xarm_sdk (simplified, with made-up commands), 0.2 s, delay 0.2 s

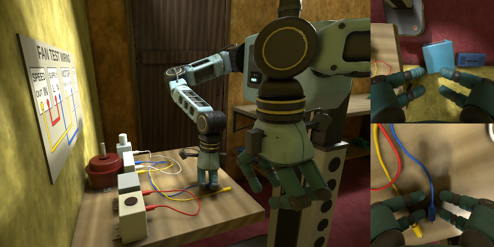R 332 12 -5, 7 -2 -100, -34 -94 0, 22, tips 19 -19 109, 19 19 109, -19 19 109, -19 -20 109. L 360 328 173, -7 0 -100, 0 100 0, 22, tips 19 19 109, 19 -19 109, -19 -19 109, -19 20 109. Base. Camera 575 539 376, -31 -91 -27, -94 33 -2
right.set_servo_cartesian([331.9, 12.4, -4.9, -179.9, -4.2, -19.8])
right.set_gripper_position(164)
right.move_thumb(18.6, -18.8, 108.9)
right.move_index(18.6, 19.0, 109.1)
right.move_middle(-18.6, 19.3, 109.0)
right.move_ring(-18.6, -19.6, 109.1)
left.set_servo_cartesian([360.1, 327.7, 172.8, -179.8, -3.8, 179.7])
left.set_gripper_position(164)
left.move_thumb(18.6, 18.8, 108.9)
left.move_index(18.6, -19.0, 109.2)
left.move_middle(-18.6, -19.5, 108.9)
left.move_ring(-18.6, 19.6, 108.9)
base.move(0.0, 0.0, 0.0)

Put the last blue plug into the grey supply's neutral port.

right.set_servo_cartesian([331.9, 12.2, -7.4, -179.9, -4.3, -19.8])
right.set_gripper_position(94)
right.move_thumb(18.6, -13.8, 108.9)
right.move_index(18.6, 14.0, 109.1)
right.move_middle(-18.6, 14.9, 109.4)
right.move_ring(-18.6, -15.2, 109.5)
left.set_servo_cartesian([360.1, 327.8, 172.8, -179.8, -3.8, 179.7])
left.set_gripper_position(168)
left.move_thumb(18.6, 19.2, 108.9)
left.move_index(18.6, -18.8, 109.1)
left.move_middle(-18.6, -19.7, 109.1)
left.move_ring(-18.6, 19.6, 109.2)
base.move(0.1, 0.0, 0.0)
